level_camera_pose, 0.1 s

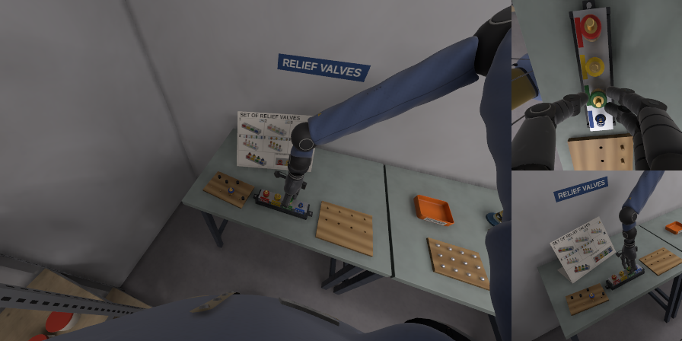R 151 744 449, 0 100 1, 50 0 87, 28, tips 0 -26 177, 15 25 178, -15 25 178. Base. Camera 822, 0 77 64, 100 0 0
R538686362500600501550500587028t500500500i500500500m500500500 B500500500

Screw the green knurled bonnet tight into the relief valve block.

R538686362499600500551500586022t500506500i500495500m500496500
